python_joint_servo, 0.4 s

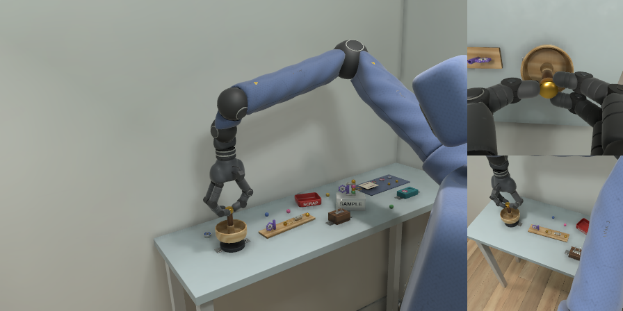R joints 128 18 -110 103 -74 33 102, 706 14 969, 1 1 -100, 32 95 1, 14, tips 0 -17 157, 15 19 160, -15 18 159. Torso joints 457. Camera -82 794 1505, 66 -68 -30, -73 -67 -8
arm.servo_j([2.238, 0.316, -1.923, 1.805, -1.291, 0.573, 1.781])
arm.gripper.move(0.014)
arm.move_thumb(0.000, -0.017, 0.157)
arm.move_index(0.015, 0.019, 0.160)
arm.move_middle(-0.015, 0.018, 0.159)
torso.move(0.457)

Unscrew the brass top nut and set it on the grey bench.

arm.servo_j([2.292, 0.295, -2.004, 1.810, -1.203, 0.610, 1.015])
arm.gripper.move(0.001)
arm.move_thumb(0.000, -0.009, 0.152)
arm.move_index(0.015, 0.010, 0.156)
arm.move_middle(-0.015, 0.010, 0.155)
torso.move(0.459)
